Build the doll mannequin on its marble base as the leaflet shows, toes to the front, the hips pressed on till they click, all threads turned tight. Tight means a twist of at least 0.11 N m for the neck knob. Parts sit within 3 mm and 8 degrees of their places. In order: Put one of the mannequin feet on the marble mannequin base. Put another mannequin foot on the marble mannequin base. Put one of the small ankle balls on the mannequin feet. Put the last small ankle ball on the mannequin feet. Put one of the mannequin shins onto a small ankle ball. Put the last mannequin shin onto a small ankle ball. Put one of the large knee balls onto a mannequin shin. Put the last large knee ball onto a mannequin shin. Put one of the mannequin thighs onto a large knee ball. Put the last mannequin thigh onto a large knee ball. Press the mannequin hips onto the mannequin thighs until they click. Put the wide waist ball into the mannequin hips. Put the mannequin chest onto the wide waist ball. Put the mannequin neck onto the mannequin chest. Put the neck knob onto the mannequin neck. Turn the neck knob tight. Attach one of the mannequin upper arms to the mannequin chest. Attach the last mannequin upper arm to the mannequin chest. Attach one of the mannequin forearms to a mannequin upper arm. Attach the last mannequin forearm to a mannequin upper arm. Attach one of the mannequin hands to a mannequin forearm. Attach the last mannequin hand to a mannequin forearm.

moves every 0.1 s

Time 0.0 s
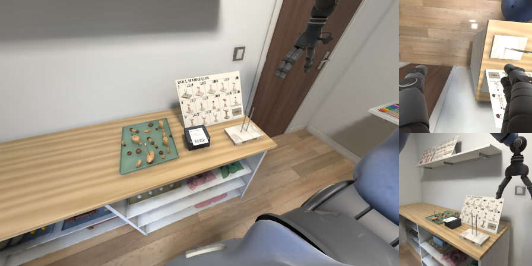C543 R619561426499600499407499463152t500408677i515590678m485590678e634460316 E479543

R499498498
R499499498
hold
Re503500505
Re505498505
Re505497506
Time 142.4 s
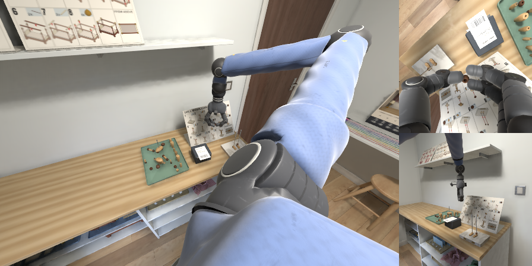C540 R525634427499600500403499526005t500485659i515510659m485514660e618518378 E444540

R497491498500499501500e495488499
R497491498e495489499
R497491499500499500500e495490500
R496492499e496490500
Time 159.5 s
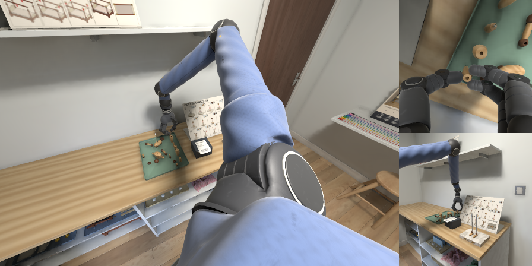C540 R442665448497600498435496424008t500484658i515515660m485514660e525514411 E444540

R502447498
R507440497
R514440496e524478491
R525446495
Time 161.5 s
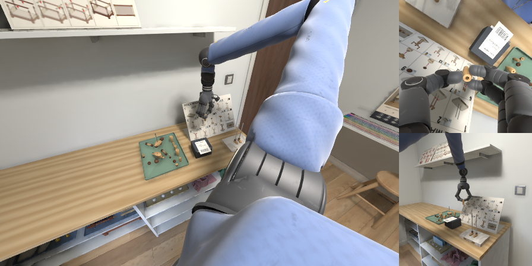C540 R512624439498600498440497420008t500484658i515515660m485514660e595493384 E444540

R548498493500498500500
R554497492
R558496491500499499500
R560496490500498499500
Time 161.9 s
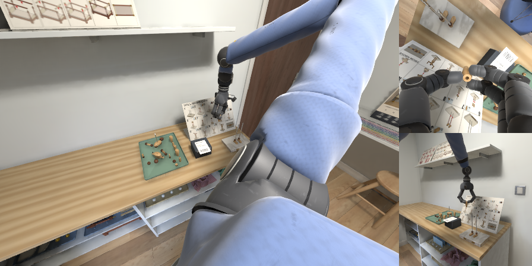C540 R536623436498600497442497419008t500484658i515515660m485514660e606486370 E444540

R559497490
R558497491
R551497493
R538498494500499500500
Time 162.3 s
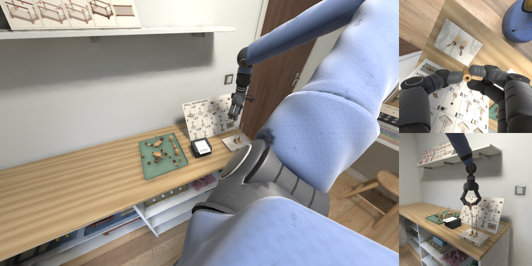C540 R559623433498600497442496418008t500484658i515515660m485514660e614479357 E444540

R523498496
R509498498500500499500
Rt500502500m500496497
hold
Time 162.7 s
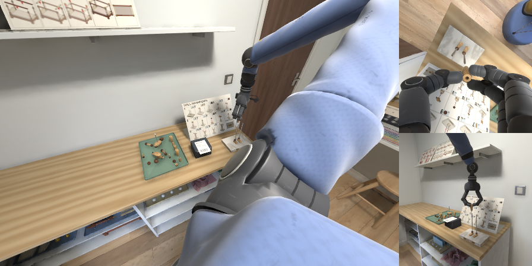C540 R563623433498600497443497418008t500484658i515515660m485514660e616478354 E444540

hold
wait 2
R499498498
hold
hold
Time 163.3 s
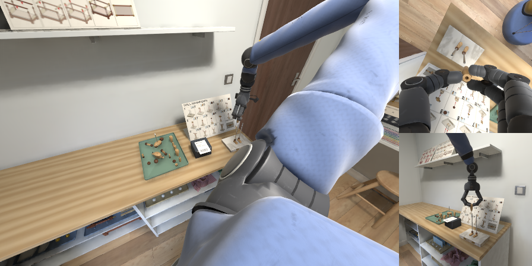C540 R563623433498600497443497418008t500484658i515515660m485514660e616478354 E444540

hold
R504502498500500498500
R507505498499500497500
R504506498499500498500
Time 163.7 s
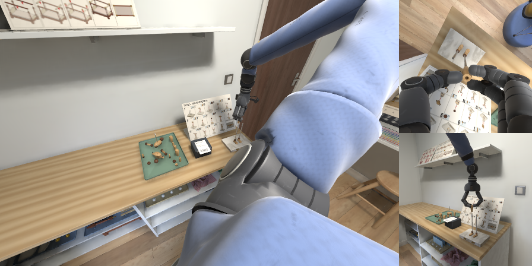C540 R565624433501600496443497418008t500484658i515515660m485514660e615478355 E444540

R501504498500500499500
R500503498
R500503498
R500503498
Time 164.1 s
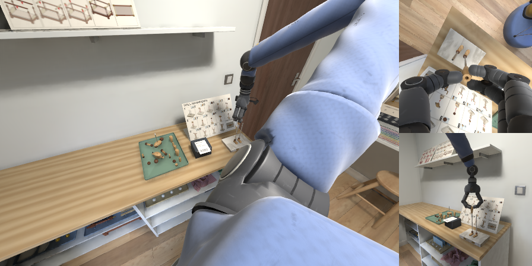C540 R565627432501600496443498418008t500484658i515515660m485514660e614479356 E444540

R500502499
R500501499
R500501499
hold
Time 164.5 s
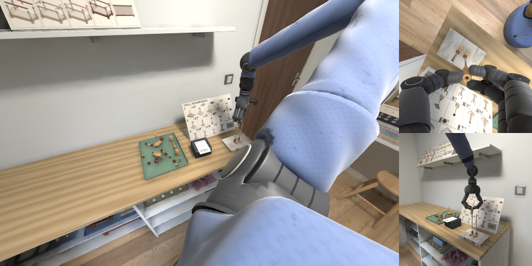C540 R565628432501600496443498418008t500483659i515515660m485513659e614480357 E444540

hold
hold
R500507498500500501500
R501516498500500502500
R501523499
